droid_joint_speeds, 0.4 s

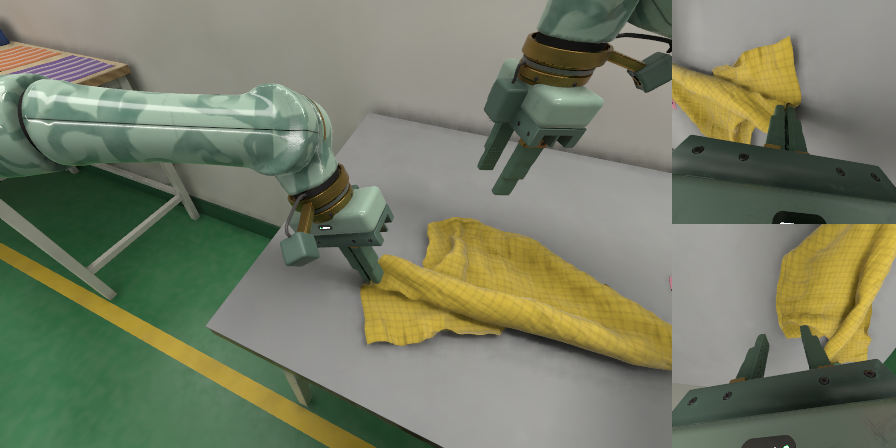R joints 126 44 -84 101 -122 128 102, 562 -213 264, -1 2 -100, -100 0 1, 43. L joints 120 22 -97 108 131 -68 74, 467 -48 172, -20 -46 -86, 36 78 -51, 2. Torso joints 101. Base. Head 0 48. Camera 267 0 489, 67 0 -74, 0 -100 0

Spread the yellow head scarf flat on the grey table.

[0.03, -0.02, -0.06, 0.01, 0.06, -0.09, -0.53, 0.61, 0.00, 0.00, 0.00, 0.00, 0.00, 0.00, 0.00, 0.95, 0.000, 0.000, 0.000, 0.000, 0.00, 0.00]
